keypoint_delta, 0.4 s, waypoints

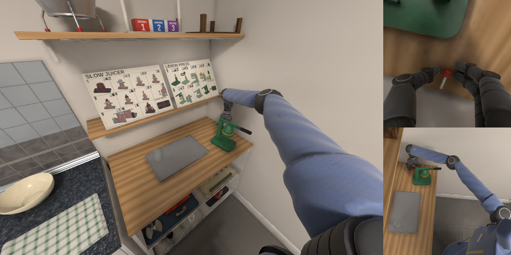R 298 716 958, -1 100 -1, -80 0 59, 34, tips 0 -29 177, 15 27 178, -15 28 178. Base. Camera 1589, 0 58 81, 100 0 0

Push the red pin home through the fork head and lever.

R500502500496500503504500497t500505501i500507500m500496501 B500500500
